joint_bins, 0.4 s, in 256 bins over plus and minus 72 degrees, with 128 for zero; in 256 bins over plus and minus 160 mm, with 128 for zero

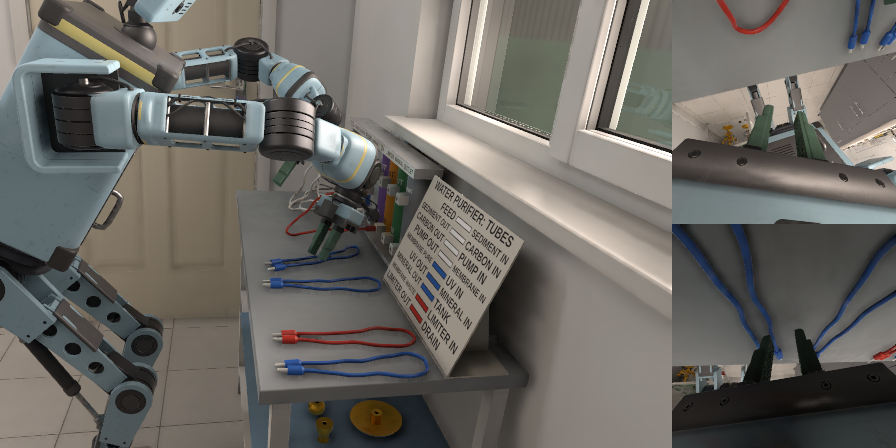R joints 122 12 -118 67 -64 93 24, 508 -137 37, -45 -22 -87, 43 -90 1, 28. L joints 134 23 -117 88 -36 78 30, 438 70 143, -56 -26 -79, -18 -89 42, 28. Torso joints 370. Base. Camera 274 -1238 524, 22 91 -35, 97 -21 8

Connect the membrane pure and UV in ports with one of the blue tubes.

138 143 125 164 129 120 145 66 128 128 128 128 128 128 128 65 128 128 128 128
